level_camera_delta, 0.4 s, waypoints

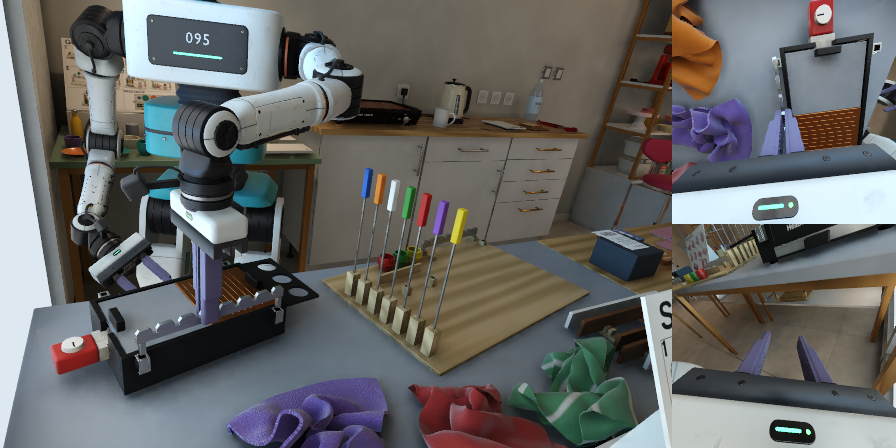R -310 565 828, 84 39 -39, -54 43 -73, 50. L -141 373 526, 0 100 0, -65 0 76, 5. Base. Camera 1241, 4 38 92, 99 -11 0

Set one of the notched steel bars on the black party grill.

R500500500 L500510501499501499495
